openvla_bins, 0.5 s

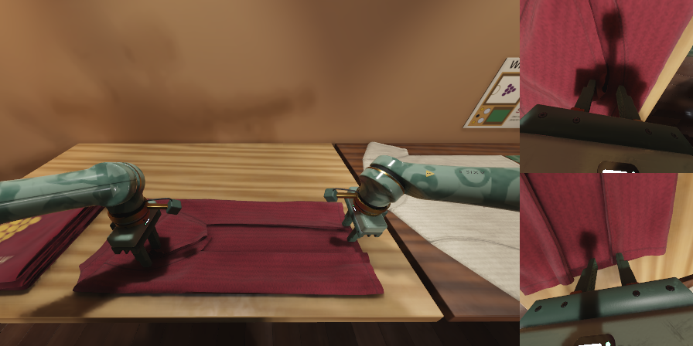R 242 154 530, -1 69 73, -1 -73 69, 34. L -264 194 476, 0 84 54, 0 54 -84, 39. Base. Head 0 36. Camera 462, 0 -81 -58

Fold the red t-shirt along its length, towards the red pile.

128 125 123 122 128 128 92 129 135 118 128 128 128 90 128 128 128 128 128
